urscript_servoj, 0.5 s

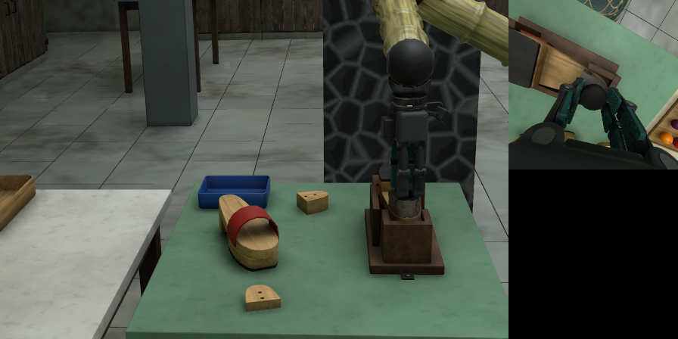R joints 120 13 76 104 -62 -78 83, 598 158 166, 0 -1 -100, -2 100 -1, 42. Torso joints 462. Camera 930 1662 704, -3 -95 -31, -100 4 -3
servoj([2.1008, 0.2301, 1.3286, 1.8160, -1.0859, -1.3690, 1.4533])
rq_move(160)
set_torso([0.462])

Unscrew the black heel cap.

servoj([1.9787, 0.2482, 1.4592, 1.8161, -1.1842, -1.4851, 0.4516])
rq_move(182)
